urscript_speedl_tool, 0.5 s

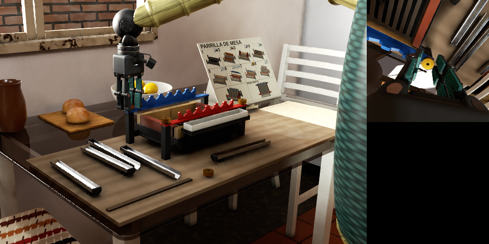R -156 350 1306, -1 100 0, -59 0 -80, 34. Base. Camera 515, 0 30 95, 100 -2 0

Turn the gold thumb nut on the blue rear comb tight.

speedl(in_tool([0.000, 0.001, -0.001, 0.00, 0.00, -0.41]), a=5)
rq_move(178)
set_base([0.000, 0.000, 0.000])
